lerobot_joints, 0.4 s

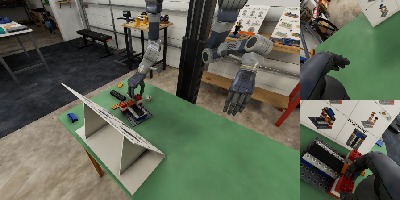R joints -5 1 -31 97 -29 -73 52, 421 -60 72, 0 0 -100, 97 -23 0, 26, tips 15 25 124, 24 66 125, 6 66 125, -10 43 56, -22 42 51. L joints 24 -14 31 125 33 -86 -41, 289 371 164, 0 0 -100, -99 -11 0, 96, tips 15 12 123, 21 -106 124, 4 -106 125, -13 -107 122, -28 -104 102. Torso joints 661. Base. Camera 855 416 563, -58 -51 -63, -65 76 -2
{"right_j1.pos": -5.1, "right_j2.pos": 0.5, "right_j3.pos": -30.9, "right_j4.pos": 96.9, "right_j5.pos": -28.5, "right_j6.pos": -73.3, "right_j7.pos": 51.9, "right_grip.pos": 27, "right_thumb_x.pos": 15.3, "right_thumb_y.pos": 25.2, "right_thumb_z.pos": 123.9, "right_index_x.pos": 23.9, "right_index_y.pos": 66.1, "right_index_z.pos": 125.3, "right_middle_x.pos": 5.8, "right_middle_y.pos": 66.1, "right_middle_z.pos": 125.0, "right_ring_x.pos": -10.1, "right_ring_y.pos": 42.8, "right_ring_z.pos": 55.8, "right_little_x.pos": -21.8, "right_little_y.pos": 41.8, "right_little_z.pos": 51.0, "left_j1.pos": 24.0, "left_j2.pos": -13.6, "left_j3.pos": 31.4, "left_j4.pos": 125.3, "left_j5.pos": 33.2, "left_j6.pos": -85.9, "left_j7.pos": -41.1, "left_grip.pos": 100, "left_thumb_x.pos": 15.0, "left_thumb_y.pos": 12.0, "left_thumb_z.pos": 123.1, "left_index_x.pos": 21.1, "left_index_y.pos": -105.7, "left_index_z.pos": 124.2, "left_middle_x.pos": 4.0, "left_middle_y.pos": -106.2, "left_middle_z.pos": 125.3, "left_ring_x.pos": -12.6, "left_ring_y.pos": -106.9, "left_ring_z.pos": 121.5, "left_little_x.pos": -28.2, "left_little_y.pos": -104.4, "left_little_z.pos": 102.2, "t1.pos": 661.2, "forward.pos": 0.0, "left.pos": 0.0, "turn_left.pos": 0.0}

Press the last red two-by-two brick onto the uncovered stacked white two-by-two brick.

{"right_j1.pos": -5.0, "right_j2.pos": 0.2, "right_j3.pos": -30.8, "right_j4.pos": 96.4, "right_j5.pos": -28.7, "right_j6.pos": -72.6, "right_j7.pos": 52.1, "right_grip.pos": 11, "right_thumb_x.pos": 18.3, "right_thumb_y.pos": 57.8, "right_thumb_z.pos": 111.4, "right_index_x.pos": 21.9, "right_index_y.pos": 49.0, "right_index_z.pos": 119.8, "right_middle_x.pos": 5.5, "right_middle_y.pos": 50.6, "right_middle_z.pos": 118.4, "right_ring_x.pos": -10.3, "right_ring_y.pos": 43.0, "right_ring_z.pos": 55.4, "right_little_x.pos": -21.3, "right_little_y.pos": 41.5, "right_little_z.pos": 51.3, "left_j1.pos": 24.0, "left_j2.pos": -13.5, "left_j3.pos": 31.4, "left_j4.pos": 125.3, "left_j5.pos": 33.1, "left_j6.pos": -85.9, "left_j7.pos": -41.1, "left_grip.pos": 100, "left_thumb_x.pos": 15.0, "left_thumb_y.pos": 12.0, "left_thumb_z.pos": 123.1, "left_index_x.pos": 21.1, "left_index_y.pos": -105.7, "left_index_z.pos": 124.2, "left_middle_x.pos": 4.0, "left_middle_y.pos": -106.2, "left_middle_z.pos": 125.3, "left_ring_x.pos": -12.6, "left_ring_y.pos": -106.9, "left_ring_z.pos": 121.5, "left_little_x.pos": -28.2, "left_little_y.pos": -104.4, "left_little_z.pos": 102.2, "t1.pos": 661.2, "forward.pos": 0.0, "left.pos": 0.0, "turn_left.pos": 0.0}
